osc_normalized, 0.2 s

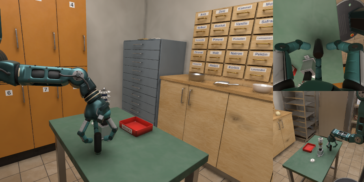R 326 -153 61, 0 0 -100, -58 81 0, 47, tips 0 -32 137, 28 16 137, -28 16 137. Base. Camera 25 -658 391, 68 69 -23, 72 -69 4

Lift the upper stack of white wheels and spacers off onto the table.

[0.000, 0.013, 0.173, 0.000, 0.000, 0.000, 0.14, 0.000, -0.040, 0.053, 0.031, 0.019, 0.050, -0.031, 0.019, 0.050, 0.000, 0.000, 0.000]
